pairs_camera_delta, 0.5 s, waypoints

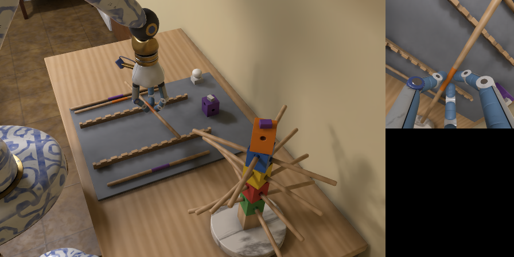R -119 -65 1078, 0 74 67, 84 -36 40, 14, tips 0 -14 148, 13 8 146, -13 9 147. Base. Camera 807, 0 -73 -68

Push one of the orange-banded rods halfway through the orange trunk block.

position x=+39 y=-7 z=-170 rotation rx=-4.6 ry=-27.1 rz=-20.7 grip=-4 thumb thumb_x=+0 thumb_y=+3 thumb_z=-1 index index_x=-1 index_y=-2 index_z=-1 middle middle_x=+0 middle_y=-2 middle_z=+0
